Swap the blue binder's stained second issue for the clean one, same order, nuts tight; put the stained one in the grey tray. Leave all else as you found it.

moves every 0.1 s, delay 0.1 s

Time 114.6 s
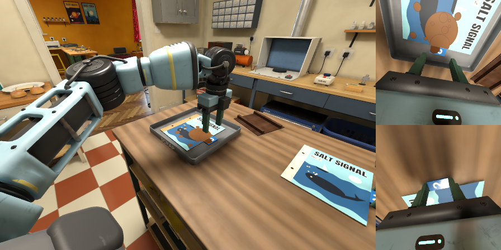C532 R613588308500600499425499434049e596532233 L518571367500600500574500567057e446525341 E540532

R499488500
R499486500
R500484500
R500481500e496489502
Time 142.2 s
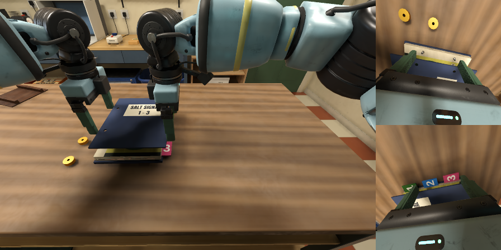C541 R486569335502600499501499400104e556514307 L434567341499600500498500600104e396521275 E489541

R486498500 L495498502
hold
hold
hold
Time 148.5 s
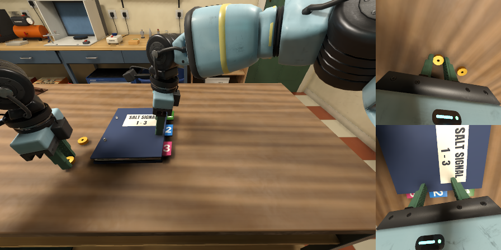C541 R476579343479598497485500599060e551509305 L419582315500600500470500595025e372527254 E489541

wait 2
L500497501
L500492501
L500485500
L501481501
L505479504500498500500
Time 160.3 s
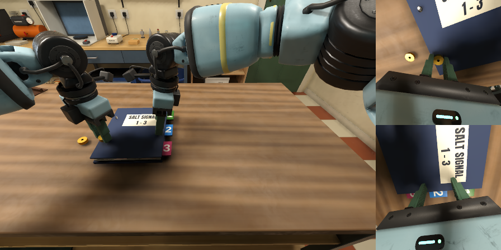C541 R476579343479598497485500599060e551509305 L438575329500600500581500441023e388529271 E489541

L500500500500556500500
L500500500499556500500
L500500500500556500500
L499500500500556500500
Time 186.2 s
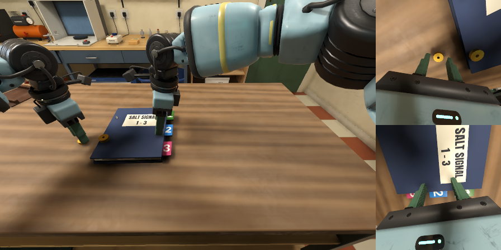C541 R476579343479598497485500599060e551509305 L419579333500600500580500440040e381532266 E489541

L500507501500500500500
L500504500
hold
hold
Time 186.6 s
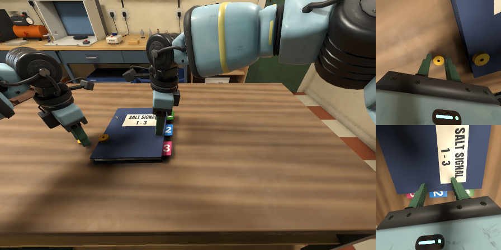C541 R476579343479598497485500599060e551509305 L419582333500600500580500440033e381534266 E489541

L500500500500500500478
hold
hold
hold
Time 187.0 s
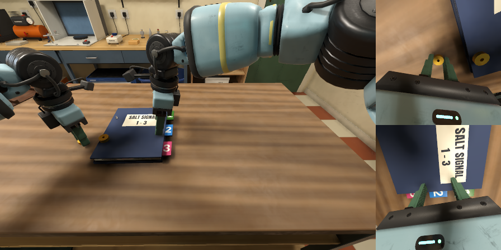C541 R476579343479598497485500599060e551509305 L419582333500600500580500440024e381534266 E489541

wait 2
L500496501
L500491501
L500484500
L500479500500498500500
L502478503500491500500
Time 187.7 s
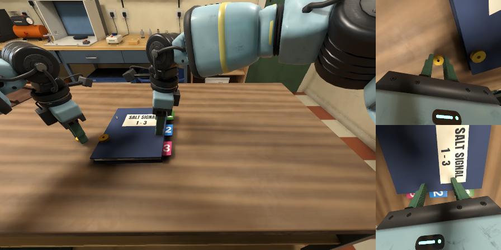C541 R476579343479598497485500599060e551509305 L419579333500600500580500440024e381532266 E489541

L504481505500483500500
L507488507500471500500
L508493510500461500500e512490508
L509497512500455500500
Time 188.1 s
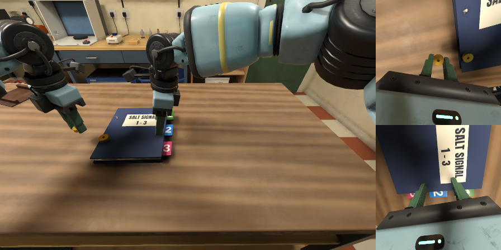C541 R476579343479598497485500599060e551509305 L420571335500600500593500462024e384528268 E489541

L510498512501453501500
L511498511501452501500
L511497511501451500500
L510498512500452500500
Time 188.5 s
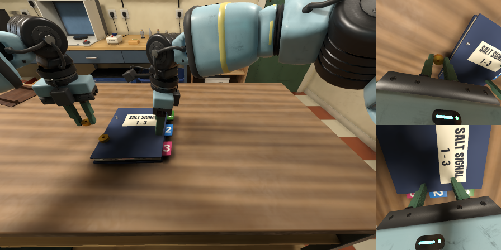C541 R476579343479598497485500599060e551509305 L425569340499600500595500530024e390526272 E489541

L510498512500452500500
L510498512500451500500
L510498511501451500500
L510498511501452500500
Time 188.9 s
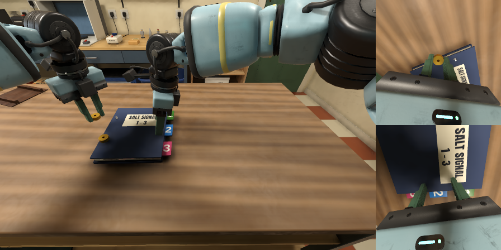C541 R476579343479598497485500599060e551509305 L429568345500600500551500586024e397525276 E489541

L511497512501452500500e518494509
L511497512500452500500e520492508
L510497511500452500500e519495508
L509498511501454500500
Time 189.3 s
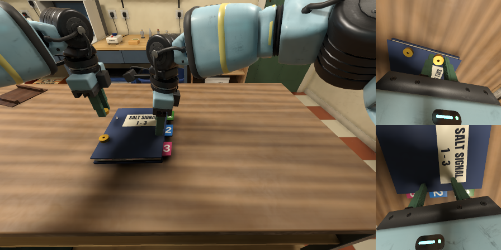C541 R476579343479598497485500599060e551509305 L434568350500600500481500598024e404523280 E489541

L509499510501458500500
L507499508500468500500
L504499505500480500500
L502499502500490500500
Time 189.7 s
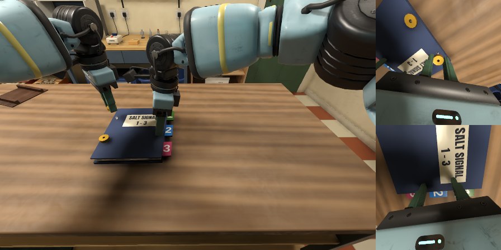C541 R476579343479598497485500599060e551509305 L437567354500600500429500570024e411522282 E489541

L500500501
hold
hold
L501503500
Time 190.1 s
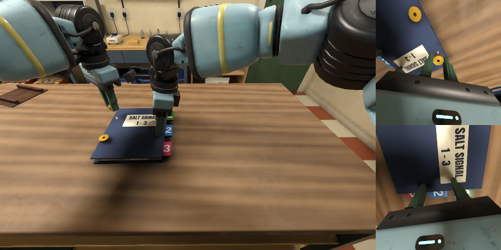C541 R476579343479598497485500599060e551509305 L438567354500600500423500564024e412522283 E489541

L501507499
L500511499
L499514499
L500513500
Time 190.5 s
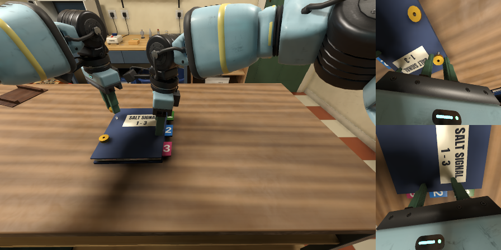C541 R476579343479598497485500599060e551509305 L438570354500600500423500564024e411524283 E489541

L500510500500499500500
L500508500
L499506500
L500504500
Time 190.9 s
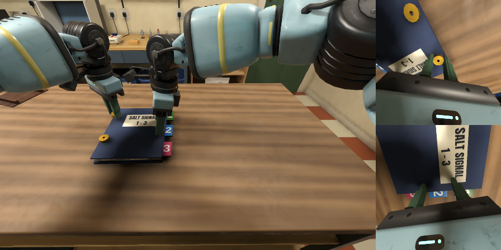C541 R476579343479598497485500599060e551509305 L438574354500600500422500563024e410526283 E489541

L500502500
hold
hold
hold
L501501500500504500500
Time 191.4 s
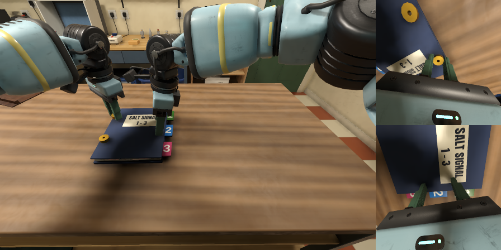C541 R476579343479598497485500599060e551509305 L438575354500600500423500563024e410526283 E489541

L501501500500523500500
L501500500500544500500
L501500500499555500500
L501500500499556500500
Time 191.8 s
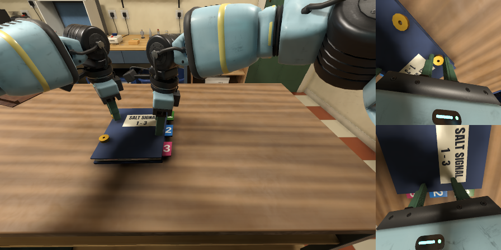C541 R476579343480598497485500599060e551509305 L438575354500600500447499585023e409527283 E489541

L501500500499557500500
L501500500499557499500
L501500500499557499500
L501500500499556500500
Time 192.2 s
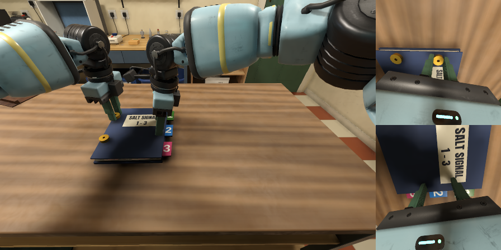C541 R476579343480598496485500599060e551509305 L438575354500600500538500593023e409528283 E489541

L501500500500557500500
L501500500499557500500
L501500500499556500500
L501500500499556500500
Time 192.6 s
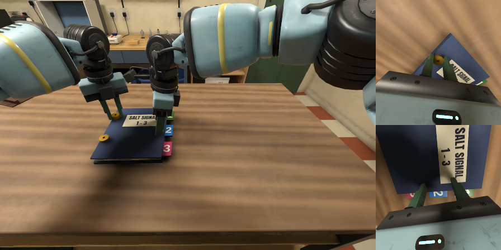C541 R476579343480598496485500599060e551509305 L438575354500600500594500533023e409529283 E489541

L501500500499556500500
L501500499500556500500
L501500499500556500500
L501500499499557500500
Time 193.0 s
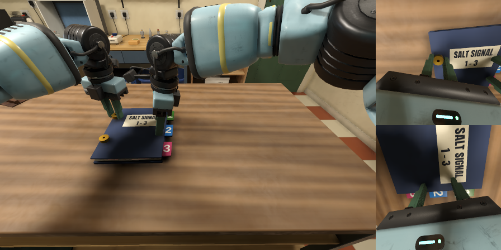C541 R476579343480598496485500599060e551509305 L438575354500600501588500453023e409530283 E489541

L501500500499556500500
L501500500499556500500
L500500500499556500500e501499500
L500500500499556500500
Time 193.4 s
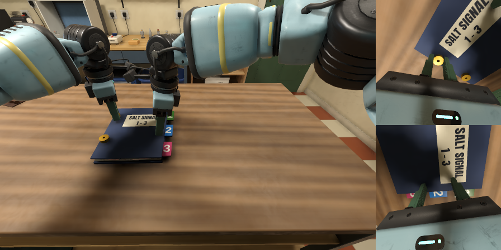C541 R476579343480598497485500599060e551509305 L438575354500600500533500406023e409531283 E489541

L500500500499556500500
L500500500499556500500
L500500500499556500500
L500500500499556500500
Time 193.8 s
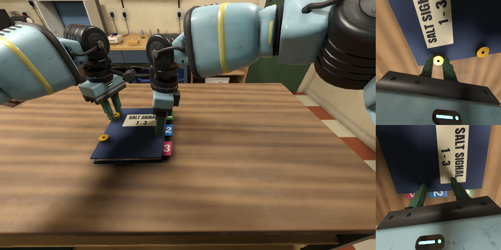C541 R476579343480598497485500599060e551509305 L438575354500600500443500418023e409531283 E489541

L500500500499556500500
L500500500499556500500
L500500500500556500500
L500500500500552500500
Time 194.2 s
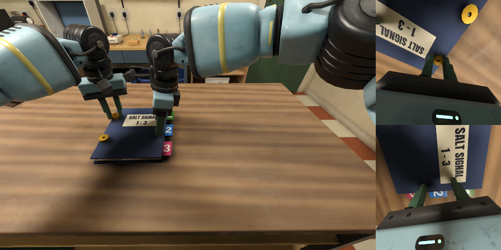C541 R476579343479598497485500599060e551509305 L438575354500600500401500487023e409532283 E489541

L501500500500533501500
hold
L501500500500502500500
hold
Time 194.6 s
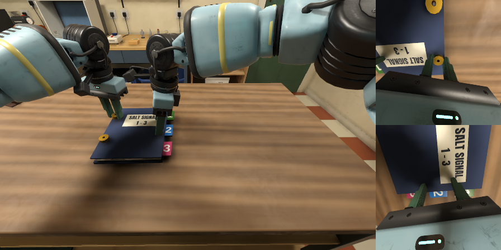C541 R476579343480598496485500599060e551509305 L438575354500600500404500526023e409532283 E489541

hold
L501500500500476500510
L501500500500453500500
L500500501500445500500e501495499
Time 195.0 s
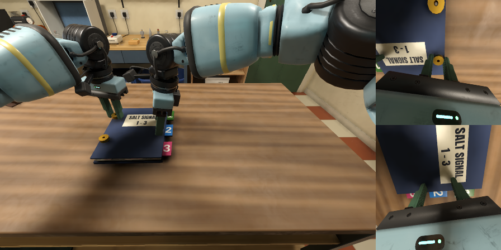C541 R476579343479598497485500599060e551509305 L438575354500600500400500503033e409532283 E489541

L499500501500444500500
L499500500500444500500
L500501500500444500500
L500500500500444500500
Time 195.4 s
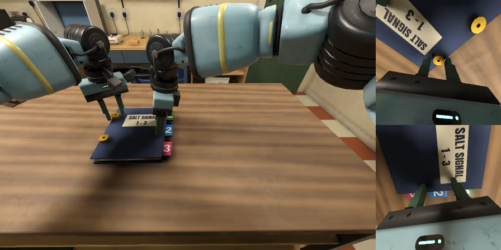C541 R476579343479598497485500599060e551509305 L438575354500600500430500428033e409530283 E489541

L500500500501444500500
L500500500501444500500
L500500501500444500500
L500500501500444500500
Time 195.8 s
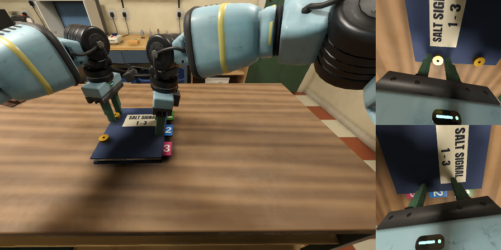C541 R476579343479598497485500599060e551509305 L438575354500600500506500400033e409530283 E489541

L500501500501444500500
L500500500501444500500
L500500500500444500500
L500500500500444500500
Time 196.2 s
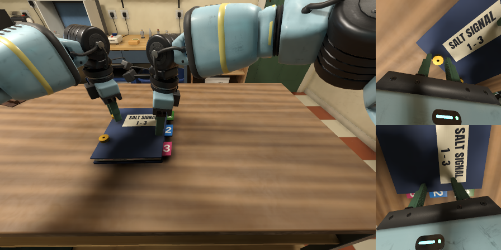C541 R476579343479598497485500599060e551509305 L438575354500600500578500438033e409530283 E489541

L500500501501444500500e500496500
L500500501501444500500
L500500500500444500500
L499501500500444500500
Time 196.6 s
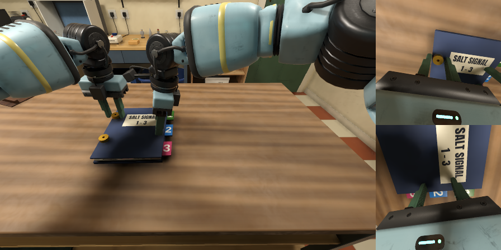C541 R476579343479598497485500599060e551509305 L438575354500600500600500506033e409529283 E489541

L500501500500444500500
L500500500500444500500
L500500500500444500500
Re501500500 L500500500501444500500e500495499
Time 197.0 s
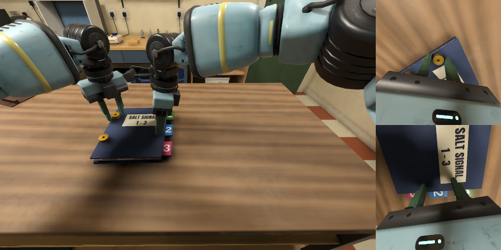C541 R476579343479598497485500599060e551509305 L438575354500600500562500578033e409528283 E489541

L500500501501444500500
L500500501500444500500
L500501500500444500500
L500501500500444500500
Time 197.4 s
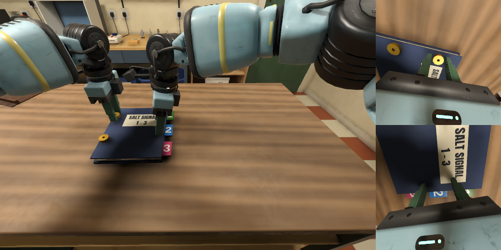C541 R476579343479598497485500599060e551509305 L438575354500600500484500599033e410527283 E489541

L500500500500448500500
L500500500500467500500
L500500500500488500500
hold
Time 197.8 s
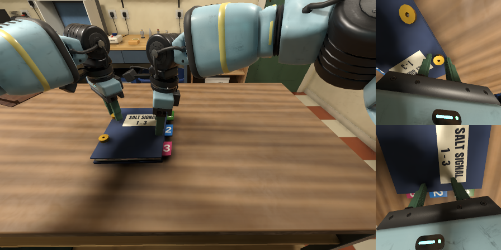C541 R476579343479598497485500599060e551509305 L438575354500600500424500566033e410526283 E489541

L500500501500500500479
hold
hold
hold
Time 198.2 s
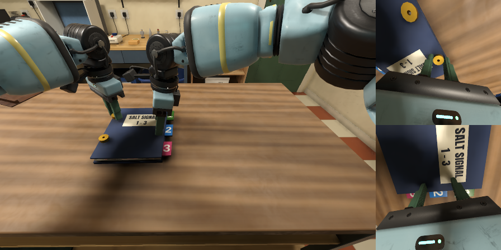C541 R476579343479598497485500599060e551509305 L438575354500600500423500564025e410526283 E489541

L500500500500504500500
L500500500500524500500
L500501500500545500500
L500501500499554500500
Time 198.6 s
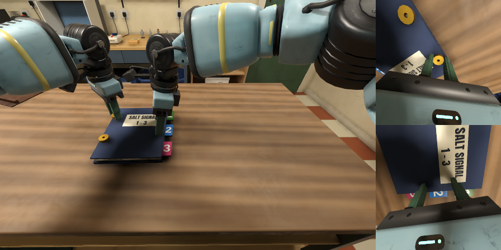C541 R476579343479598496485500599060e551509305 L438575354500600500433500575025e410526283 E489541

L500501500499556500500
L500501500499556500500
L500500500499556500500
L500500500499556500500
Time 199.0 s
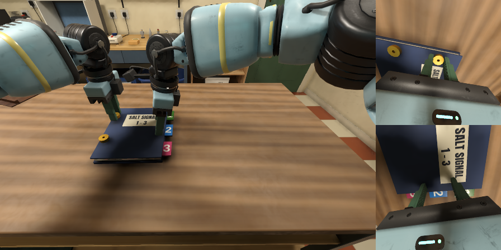C541 R476579343479598497485500599060e551509305 L438575354500600500509500600025e409528283 E489541

L500500500499556500500
L500501500499556500500
L500501500499556500500e500499499
L500501500499556500500
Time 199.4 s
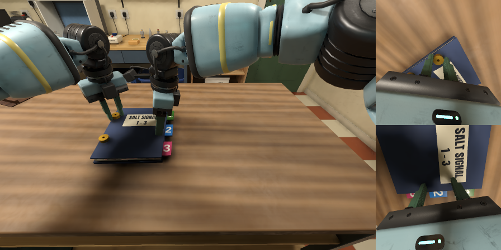C541 R476579343479598497485500599060e551509305 L438575354500600500586500551025e409529283 E489541

L500501500499556500500
L500501500500556500500
L500501500500556500500
L500501500499556500500
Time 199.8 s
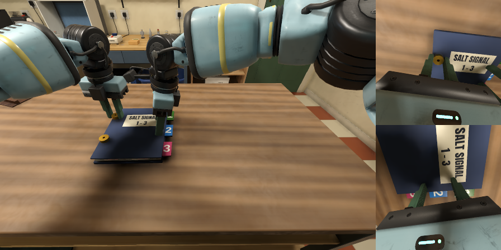C541 R476579343479598497485500599060e551509305 L438575354500600500598500480025e409529283 E489541

L500501500499556500500
L500501500500556500500
L501501500500556500500
L501501500499556500500
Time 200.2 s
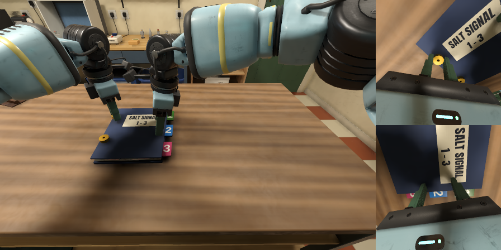C541 R476579343479598497485500599060e551509305 L438575354500600500542500409025e409530283 E489541

L501501500499556500500
L501501500499556500500
L500501500499556500500
L500501500499556500500
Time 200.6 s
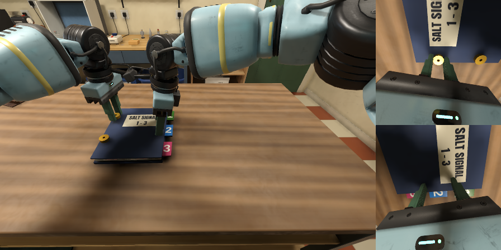C541 R476579343480598497485500599060e551509305 L438575354500600500461500408025e409531283 E489541

L500501500499556500500
L500501500499557500500
L500501500499556500500
L500501500499556501500
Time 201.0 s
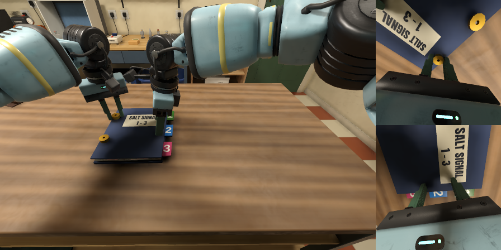C541 R476579343479598497485500599060e551509305 L438576354500600500409500458025e409532283 E489541

L500501500499552501500
L500501500500533500500
L500501500500512500500
hold
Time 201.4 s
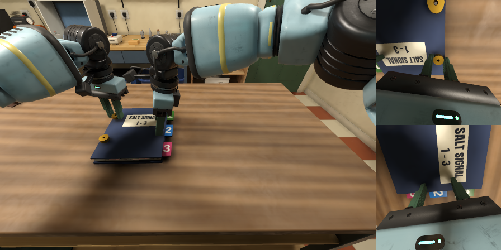C541 R476579343479598497485500599060e551509305 L438576354500600500403500526025e409532283 E489541

hold
L500501500500478500510
L500501500500456500508e501496501
L500500500500448500500
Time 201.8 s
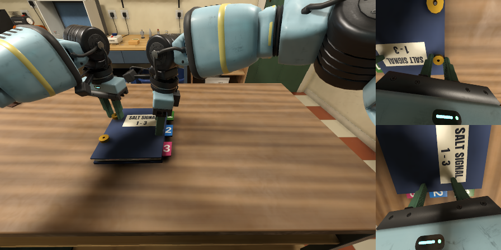C541 R476579343479598497485500599060e551509305 L438576354500600500401500516033e409532284 E489541

L500499500500448500500
L500500500500448500500
L500500500500447500500
L500500501501447500500
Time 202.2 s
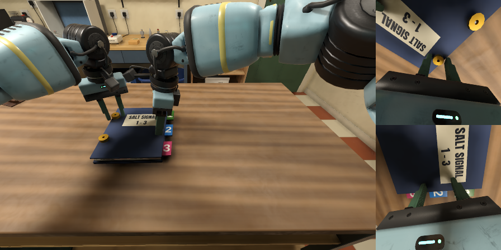C541 R476579342479598497485500599060e551509305 L438575354500600500418500442033e409531283 E489541

L500500501501448500500
L500500500500448500500
L500500500500448500500
L500500500500447500500
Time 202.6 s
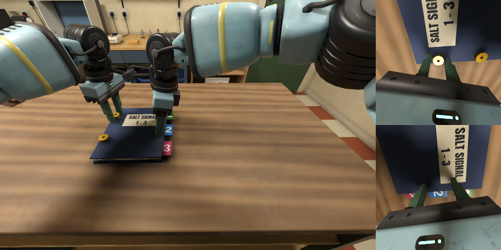C541 R476579343479598497485500599060e551509305 L438575354500600500483500401033e409530283 E489541

L500500500501447500500
L500500500501448500500
L500501501500448500500e501497499
L500501501500448500500
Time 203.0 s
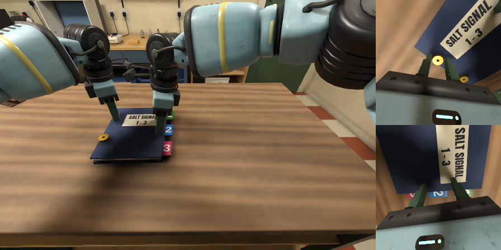C541 R476579343479598497485500599060e551509305 L438575354500600500558500418033e409530283 E489541

L500500501501448500500
L500500500501448500500
L499500500500448500500
L500500500500448500500
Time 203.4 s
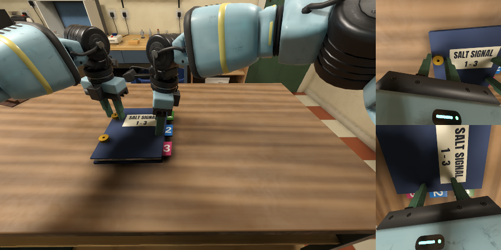C541 R476579343479598497485500599060e551509305 L438575354500600500599500483033e409529283 E489541

L500500500500448500500
L500500500500447500500
L500501500500448500500
Re500500500 L500501500501448500500e500495499
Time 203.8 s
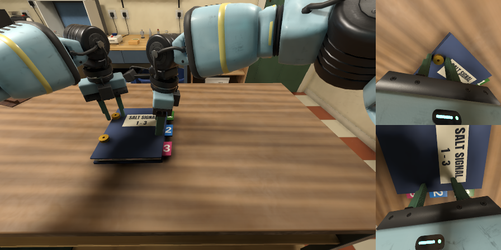C541 R476579343479598497485500599060e551509305 L438575354500600500582500557033e409529283 E489541

L500500500501448500500
L500500501500447500500
L500500501500447500500
L500500500500448500500
